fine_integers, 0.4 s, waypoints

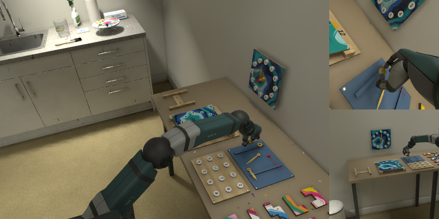R 239 -738 39, 0 0 -100, 26 -97 0, 11, tips 17 28 107, 18 64 108, 6 44 67. Base. Camera -409 -187 872, 77 -20 -61, -32 -94 -9
23851,-73843,3933,31130,4056,-54,1073,1737,2802,10690,1768,6370,10802,628,4381,6663,0,0,0

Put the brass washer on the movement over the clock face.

29889,-70216,6077,30961,5529,-48,875,1734,2803,10587,1816,6078,10635,627,4381,6933,0,3,2
